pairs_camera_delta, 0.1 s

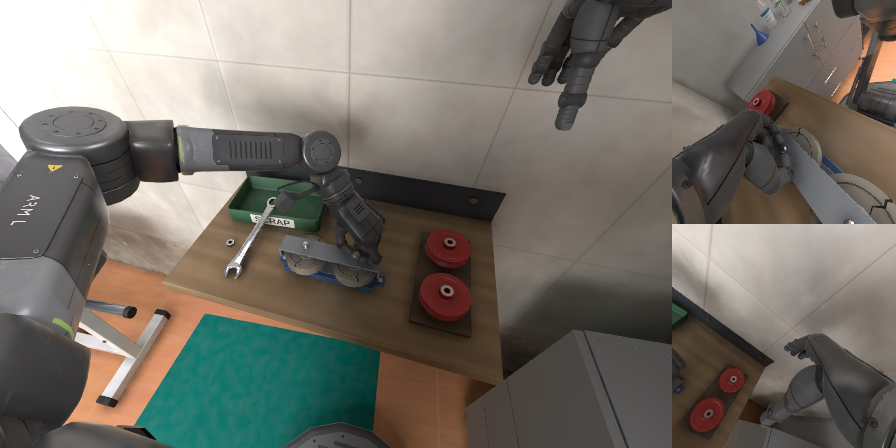R 250 -151 339, 2 68 73, 24 -71 66, 96, tips 15 -12 123, 21 106 124, 4 106 125, -13 107 122, -28 104 102. L 41 68 585, 1 68 73, -80 -44 41, 5, tips 18 -32 106, 18 -60 107, 6 -43 66, -10 -40 58, -21 -40 53. Base. Head 14 46. Camera 1414, -2 -68 -73

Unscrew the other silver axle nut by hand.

R: position x=+0 y=+0 z=+0 | L: position x=-2 y=+1 z=+0 rotation rx=-0.5 ry=-16.0 rz=-17.9 grip=-5 thumb thumb_x=+1 thumb_y=-5 thumb_z=-2 index index_x=+1 index_y=+7 index_z=-3 middle middle_x=+0 middle_y=+0 middle_z=-2 ring ring_x=+0 ring_y=-1 ring_z=-1 little little_x=+0 little_y=-1 little_z=-1 | base forward=+0 left=+0 turn_left=+0.0
